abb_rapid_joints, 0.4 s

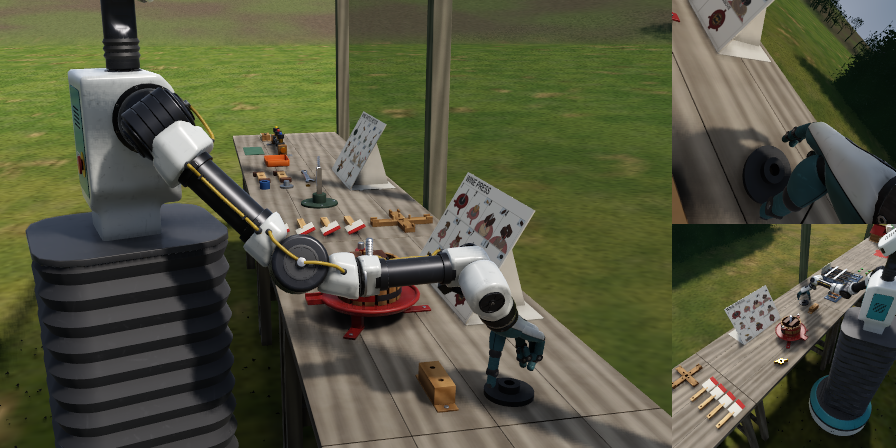R joints 33 29 56 45 -60 -36, 565 -455 48, 0 0 -100, 97 25 0, 92, tips 15 -7 124, 23 100 126, 6 100 125, -10 40 66, -21 40 59. Torso joints 438. Base. Camera -244 -1413 684, 41 87 -28, 90 -43 -1
MoveAbsJ [32.9,29.0,55.8,44.6,-60.3,-35.7], vmax, fine, tool0;
g_MoveTo 91.8;
Set_thumb [15.1,-6.7,124.3];
Set_index [23.5,100.0,125.7];
Set_middle [6.5,100.2,125.1];
Set_ring [-9.9,40.1,66.0];
Set_little [-21.2,39.5,59.2];
Set_torso [438.2];
Set_base [0.0,0.0,0.0];

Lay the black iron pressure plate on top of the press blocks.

MoveAbsJ [33.9,27.9,51.9,43.9,-58.1,-37.9], vmax, fine, tool0;
g_MoveTo 69.0;
Set_thumb [15.2,6.0,124.4];
Set_index [23.4,88.8,125.8];
Set_middle [6.5,87.6,125.1];
Set_ring [-10.0,40.0,65.9];
Set_little [-20.9,39.6,59.2];
Set_base [-0.1,0.1,0.0];
